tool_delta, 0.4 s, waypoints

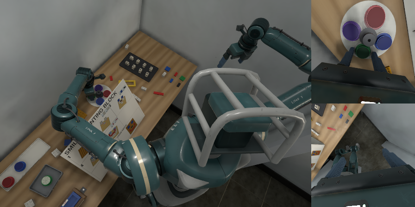R 457 679 565, 0 100 0, 93 0 37, 110. L -218 1033 533, 1 100 0, 30 0 -95, 53. Base. Camera 1061, 14 89 43, 99 -15 0

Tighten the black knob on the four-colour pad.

R500500500 L536502485499500478500 B500500500
